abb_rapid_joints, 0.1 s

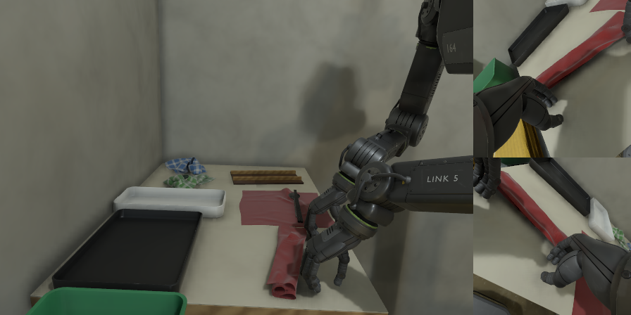R joints 4 14 -54 97 -14 -72 64, 359 -17 17, -13 4 -99, 99 -8 -14, 23, tips 13 21 104, 18 57 105, 3 57 105, -10 57 102, -23 59 92. L joints 19 43 -66 102 8 -55 65, 391 159 18, -14 -2 -99, -99 9 13, 23, tips 12 -21 104, 18 -57 106, 3 -57 105, -10 -57 102, -23 -59 92. Torso joints 935. Base. Camera 529 714 373, 5 -97 -24, -100 -6 2
T_ROB_R: MoveAbsJ [4.1,13.9,-53.9,97.0,-13.7,-72.1,63.6], vmax, fine, tool0;
T_ROB_R: g_MoveTo 23.1;
T_ROB_R: Set_thumb [12.7,21.4,104.3];
T_ROB_R: Set_index [17.7,57.3,105.1];
T_ROB_R: Set_middle [3.3,57.0,105.3];
T_ROB_R: Set_ring [-10.3,57.1,102.1];
T_ROB_R: Set_little [-22.8,58.8,92.0];
T_ROB_L: MoveAbsJ [18.5,43.1,-66.4,102.2,8.5,-54.8,65.0], vmax, fine, tool0;
T_ROB_L: g_MoveTo 23.3;
T_ROB_L: Set_thumb [12.5,-21.2,104.2];
T_ROB_L: Set_index [17.8,-57.4,105.8];
T_ROB_L: Set_middle [3.4,-56.9,105.4];
T_ROB_L: Set_ring [-10.4,-57.4,102.4];
T_ROB_L: Set_little [-22.9,-58.8,91.8];
Set_torso [934.9];
Set_base [0.0,0.0,0.0];

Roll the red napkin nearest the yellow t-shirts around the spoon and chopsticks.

T_ROB_R: MoveAbsJ [2.6,14.2,-54.3,98.5,-14.8,-72.7,64.2], vmax, fine, tool0;
T_ROB_R: g_MoveTo 23.5;
T_ROB_R: Set_thumb [12.8,21.0,104.4];
T_ROB_R: Set_index [17.6,57.5,104.9];
T_ROB_R: Set_ring [-10.2,57.2,102.1];
T_ROB_R: Set_little [-22.8,58.9,92.0];
T_ROB_L: MoveAbsJ [16.8,44.1,-66.3,104.3,6.9,-55.4,66.1], vmax, fine, tool0;
T_ROB_L: g_MoveTo 23.6;
T_ROB_L: Set_thumb [12.4,-21.0,104.2];
T_ROB_L: Set_index [17.9,-58.2,105.7];
T_ROB_L: Set_ring [-10.4,-57.5,102.4];
T_ROB_L: Set_little [-22.8,-59.0,91.8];
Set_base [0.0,0.2,0.0];
